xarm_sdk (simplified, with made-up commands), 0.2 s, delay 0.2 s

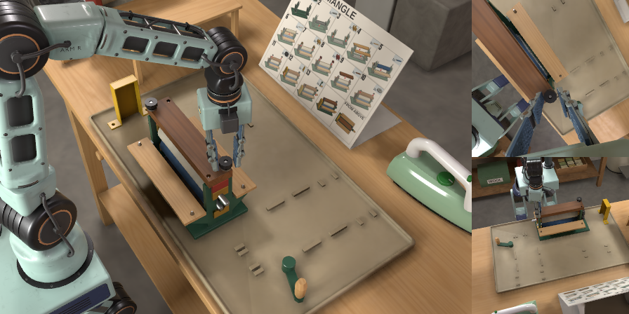R 413 -39 224, 0 0 -100, 93 -36 0, 35. Base. Camera -9 -695 1112, 37 55 -75, 83 -56 0
arm.set_servo_cartesian([413.0, -38.5, 223.5, 179.7, 0.0, 69.0])
arm.set_gripper_position(215)
base.move(0.0, 0.0, 0.0)

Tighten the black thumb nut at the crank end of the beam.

arm.set_servo_cartesian([413.1, -38.3, 223.5, 179.9, 0.3, 119.5])
base.move(-0.1, 0.1, 0.0)
